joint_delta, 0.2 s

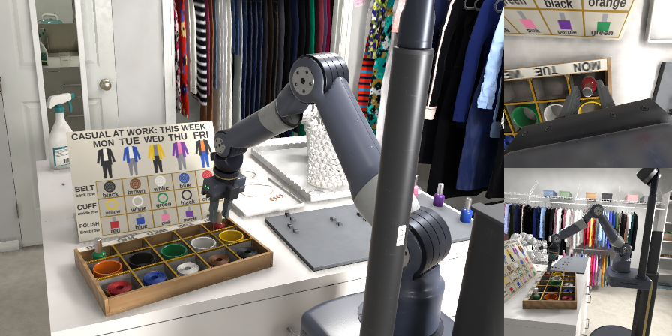R joints -20 48 74 -1 46 1, 595 189 980, 20 6 -98, 33 -94 1, 34. Torso joints 580. Base. Camera -624 626 1592, 86 -37 -34, -39 -92 3

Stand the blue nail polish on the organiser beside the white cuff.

R500486494500519500500 B500500500
